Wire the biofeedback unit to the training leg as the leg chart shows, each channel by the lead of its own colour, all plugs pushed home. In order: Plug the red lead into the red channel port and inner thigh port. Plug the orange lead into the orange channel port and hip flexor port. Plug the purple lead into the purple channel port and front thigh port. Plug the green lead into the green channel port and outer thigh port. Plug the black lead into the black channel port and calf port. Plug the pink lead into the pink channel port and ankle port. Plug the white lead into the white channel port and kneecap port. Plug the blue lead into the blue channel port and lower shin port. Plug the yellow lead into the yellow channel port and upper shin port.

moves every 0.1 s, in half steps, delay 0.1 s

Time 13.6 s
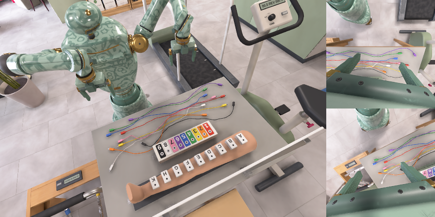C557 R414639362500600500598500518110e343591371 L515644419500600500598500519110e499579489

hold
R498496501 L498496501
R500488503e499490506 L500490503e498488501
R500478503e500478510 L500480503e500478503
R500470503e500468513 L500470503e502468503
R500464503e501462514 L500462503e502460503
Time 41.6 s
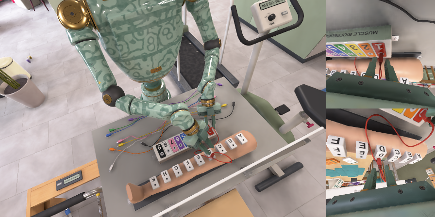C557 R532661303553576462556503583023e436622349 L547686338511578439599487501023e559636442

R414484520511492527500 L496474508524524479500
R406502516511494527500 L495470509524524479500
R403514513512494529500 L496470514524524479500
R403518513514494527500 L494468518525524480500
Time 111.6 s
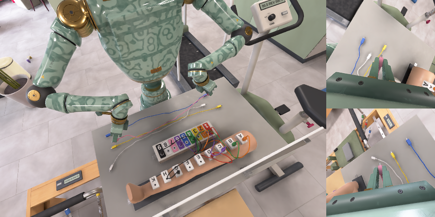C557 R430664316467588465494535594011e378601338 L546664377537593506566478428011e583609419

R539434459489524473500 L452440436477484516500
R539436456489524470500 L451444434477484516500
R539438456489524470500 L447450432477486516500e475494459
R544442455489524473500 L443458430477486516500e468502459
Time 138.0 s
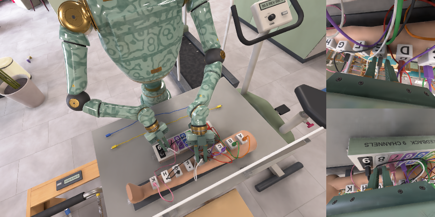C557 R490686312544572446578500563011e398624348 L528674293505564423600500507023e551624402

R502430499
R503440498
R515462480e507484479
R523492471e524488481
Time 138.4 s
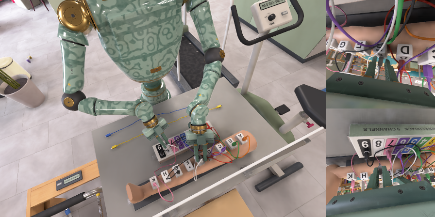C557 R491676310544571445578500563011e396621345 L528673293505564423600500507023e551624402

R520528480
R508554491
R497554502
R492538509
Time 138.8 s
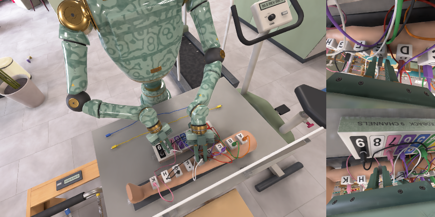C557 R493686308544571445578500563011e401623346 L528673293505564423600500507023e551623402

R485520520
R479508529
R482502522
R490504510
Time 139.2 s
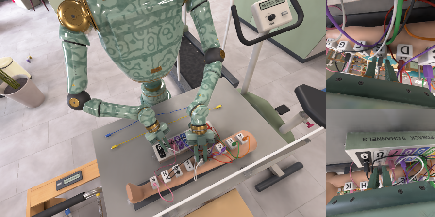C557 R490688312544571445578500563011e398625349 L528673293505564423600500507023e551623402

R497510502
R498516501
R500514503
hold
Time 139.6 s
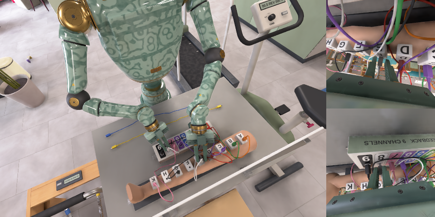C557 R489689312545570444578500563011e398625350 L528673294505564423600500507023e551623402

R500512500
hold
R500514500
R500526500
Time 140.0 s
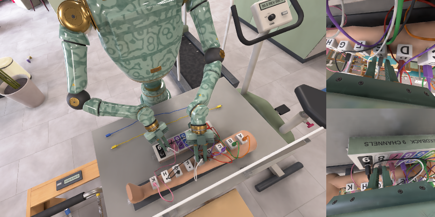C557 R489689312545570444578500563011e398625350 L528673294505564423600500507023e551623402

R502538499e513504500
R502536499
hold
R500528500
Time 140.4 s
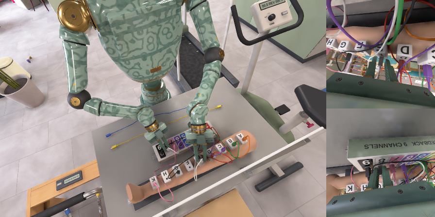C557 R489690312546568443578500563011e398626350 L527673294505564423600500507023e551623402

hold
hold
R502530499
R502532499
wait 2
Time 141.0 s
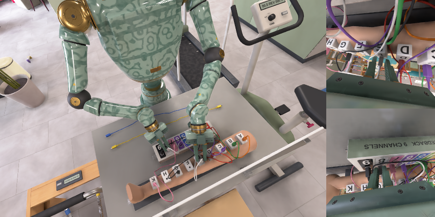C557 R489690312546568443578500563011e398626350 L527673294505564423600500507023e551623402

hold
R500516500
R498502501
R500500503
hold
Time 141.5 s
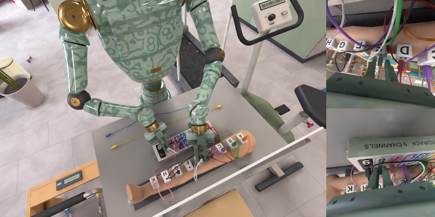C557 R489690312545570445578500563011e398626349 L528674293505564423600500507023e551624402

hold
hold
R500500503501500502512 L500486503508504497503
R500496503 L497468510514508492500
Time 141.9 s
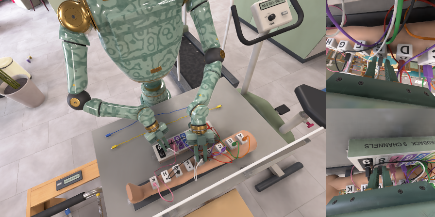C557 R489690312544571445578500563013e398625349 L528672293505565425600499506026e552623401

R498484504502498503500 L496454521517514486500
R497470505502494509500 L498452532523518484500
R495458507505488519500 L501458553525520483500
R491450512507484528500e502462460 L506470572525518483500
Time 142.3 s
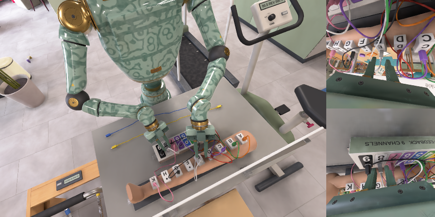C557 R489685313541575448575504566023e397622346 L527663300504576435599488493026e558619401

R479442519508480529500 L513488584525518483500
R466440524509480531500 L518504588526518482500e544490527
R448452528509480534500 L518514588526518482500
R435470528508480532500 L520518586525518483500
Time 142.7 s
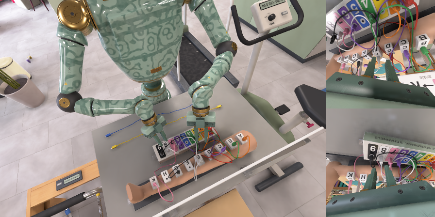C557 R483674317532584457564514575023e394614339 L530662316506584447596480479026e567617407

R426488525508480532500 L521518588525518483500
R421500526509482534500 L519518589526518482500
R421506526509482534500 L518518588526518482500
R420508525509480531500 L520520586528518483500
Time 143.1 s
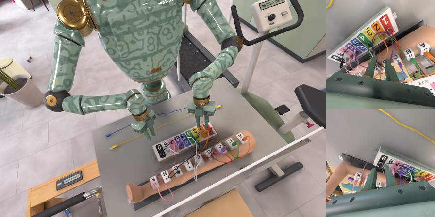C557 R466672323514593466546524586023e387608338 L534666337512592463588473460026e573616413

R420508525509480531500 L521518588528518483500
R420506525508482532500 L519518589525518483500
R420508525509482534500 L518518588525518483500
R422508523509480534500 L520518586526518482500
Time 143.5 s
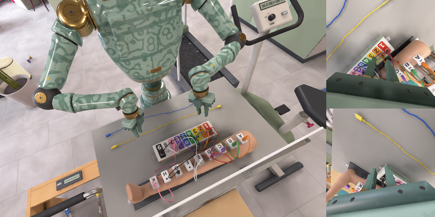C557 R451673328499596472529527592023e381604338 L537669353518595476579471446026e578615419

R420508525508480532500 L521518588526518482500
R421508526508482532500 L519518589526518482500
R420508525508482532500e481484502 L519518589525518483500
R420506525508480532500 L520516586525518483500
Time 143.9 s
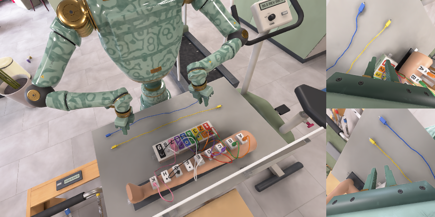C557 R432675334478595476507526596023e376601339 L542673373529595492565474429026e581614424

R422506523508480532500 L520516586526518482500
R423510525509482534500 L520518586526516482500
R426518525509482531500 L518524585525516483500
R430530522509482531500 L517532580525518483500
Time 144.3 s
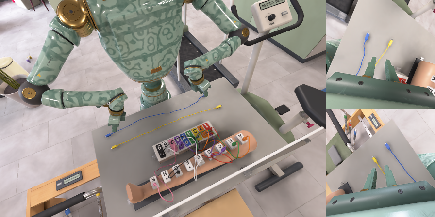C557 R416677339460589477487519597023e372600341 L546677391541591505552481417026e583614429

R442546517508482532500 L516548569526518482500
R457558513508480532500 L511562553526518482500
R476558509508480532500 L508566532525518483500
R490552503508482529500 L504560515523518484500
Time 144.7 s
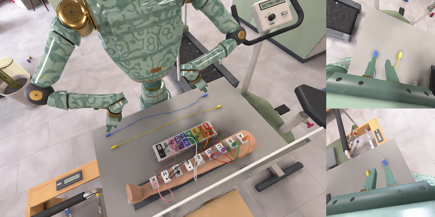C557 R406689341443579475470508595023e377607342 L548689403554583515538492408026e578620429

R497544502507484525500 L499550506520514487500
R501534502505488519500 L498538501514512489500
R501518502503494510500 L498520501508506494500
R501506502500498503500 L498506501
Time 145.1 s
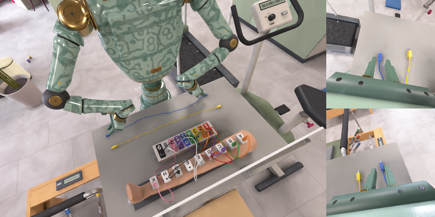C557 R405696342435571473461500592023e386614343 L548697404562576519530500405026e571625426

L500500500
hold
R497500500 L503502500
R483512495500496500500 L514512504
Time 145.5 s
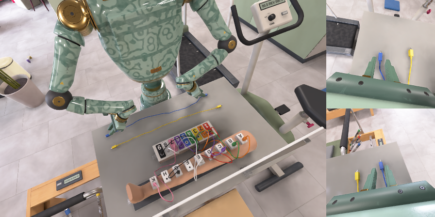C557 R405696342435571472461500592023e385614343 L548697404562576519530500405026e571625426

R470524491500494500500 L527524509
R474528493500494500500 L525528509498498501500
R485526497500494500500 L514526504
R493516498 L504514502
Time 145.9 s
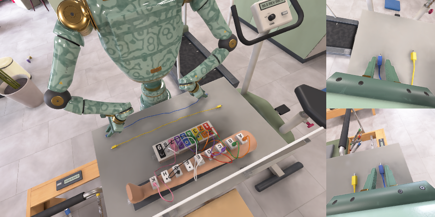C557 R401701340436570470457500590023e384615345 L553702405561577519531499405026e572625428

hold
L498500501
R501498502500500500477 L500500500500500500474
hold
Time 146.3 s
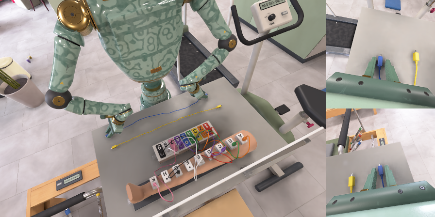C557 R400702340436570469456500590023e384615345 L553703405561577519531499405025e572625429

R500500500
hold
hold
hold
hold
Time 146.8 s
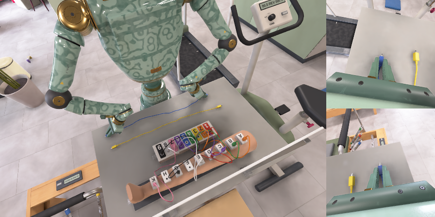C557 R400702340436570469457500590011e384615345 L553703405561577519531499405011e572625429

hold
L498498504
L498498507
L498498504
R500500500
hold
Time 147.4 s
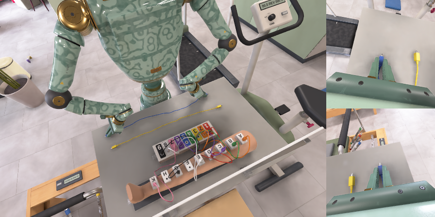C557 R400702340436570469457500590011e384615345 L553703406561577519531499405011e572625429

hold
R503484500499502496500 L497484500497496502500
R507462502500504490500 L494464499494494505500
R513438500496510482500 L492444493486488508500
R520420497496516475500 L487428487477482513500
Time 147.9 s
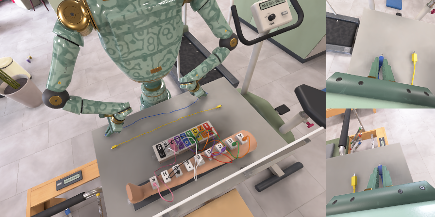C557 R401697340439574470459502591011e379610344 L552698406558579519534497406011e576622430

R533410484495518471500 L482416474474480515500
R546406471494520469500 L476412460472480517500
R555412460494520469500 L474416447472478517500
R560418450494518469500 L473420437475478517500
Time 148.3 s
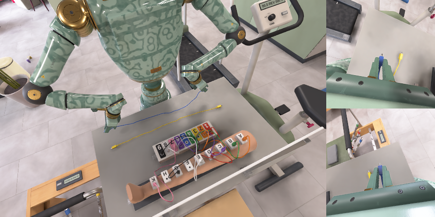C557 R410678336453584474473514595011e371598341 L547680399546588509548484414011e583615430

R563422448494518469500 L472424433475478517500
R565424447495518468500 L471428431472480517500
R565424447495518468500 L470428429472480517500
R565424447494520469500e505462481 L472428428472480517500
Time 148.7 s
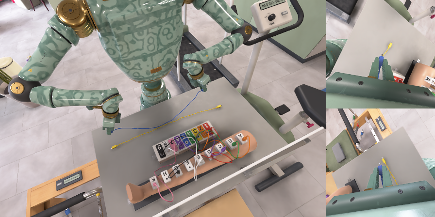C557 R423662325470592476490522597011e370590338 L542664384534594498564475427011e585609422

R566426445494520469500 L469434425472478517500
R569430446494518469500 L465442420471478518500
R574442442494518469500 L463452414472480517500e480502465
R580454440494518467500 L461462411472480517500
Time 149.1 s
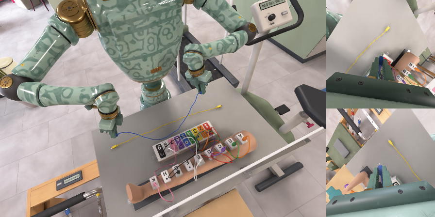C557 R440645312490596475512526596011e374585334 L534650365523595481579470446011e582606414

R586466438494518467500 L458474408471480518500
R589478435492518468500 L456482405471480518500
R591484434494518469500 L456486405471480518500
R591486434492518468500 L456488405471480518500
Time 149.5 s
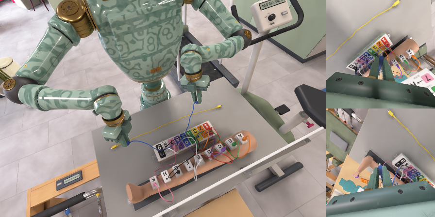C557 R456640300507596472529525592011e384586329 L526646347516593467588472463011e574610406

R591488434492518468500 L456498408471480518500
R589490435492518468500 L458512411471480518500
R589502438492518468500 L466542428470480516500
R585520440492520468500 L477574452470480516500
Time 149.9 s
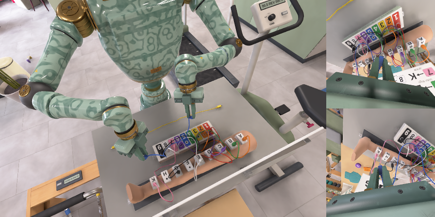C557 R478638284526590465549518585011e396591326 L516649326511585449597479485011e564616402

R567554452492520468500 L487596477471480518500
R541586471492518468500 L497604492472480517500e490546549
R516600488492518468500 L500602500471478515500e490542549
R504600499492518468500 L500592503472478517500e484540548
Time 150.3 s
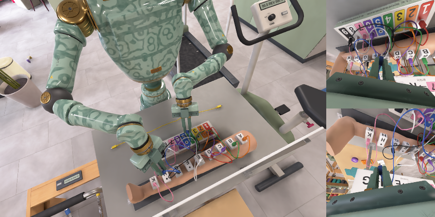C557 R488650276539582458562510578011e401603330 L515666322510576436599488502011e560625410

R498586504493516472500 L499576506474482515500e479534542
R498568504493514478500 L499560506479486512500
R498542504496510485500 L499538506488492507500
R498520504 L499518506
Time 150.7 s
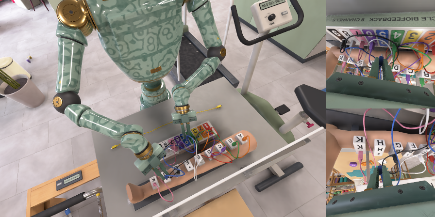C557 R489666276549572450571501570011e399613337 L515681322512565425599500515011e556631417

hold
hold
L501500502
R498500501
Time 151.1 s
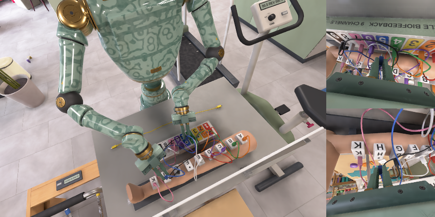C557 R488667277549571449572500569011e399613338 L515682323512565425599500516011e556631417

hold
R498500501
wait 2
R498510501 L500514500
R501522502 L500530500
R501524502 L500528500
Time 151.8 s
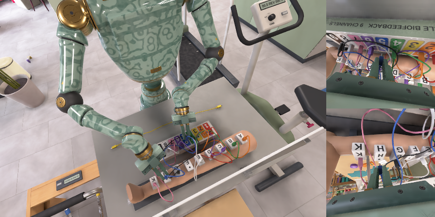C557 R488671277549571450572500570011e400614338 L515686323512565425599500516011e555632417

R500516500 L500518500
R498514501 L498516501
R498516501 L498516501
R498516501 L498514501
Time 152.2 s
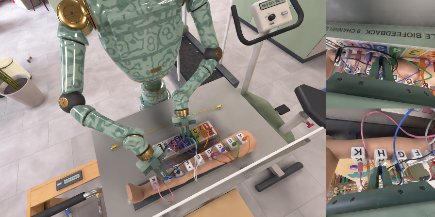C557 R488672277550570449572500569011e400615339 L515688323512564424599500516011e553632417

L500512503
hold
hold
R500526500 L498524501
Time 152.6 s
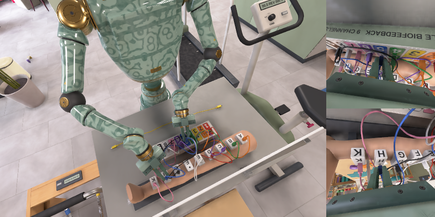C557 R488672277550570449572500569011e400615339 L515688323512563423599500516011e553632417

R500538500 L500536500
R500536500 L500534500
R500536500
hold
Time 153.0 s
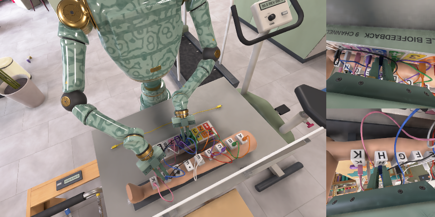C557 R488674277550569448572500569011e401617340 L515690323513562423599500516011e552633417

hold
R498514501 L498512501e505496493
R497502502 L500500503e509494495
R497498502 L500498503e506496498
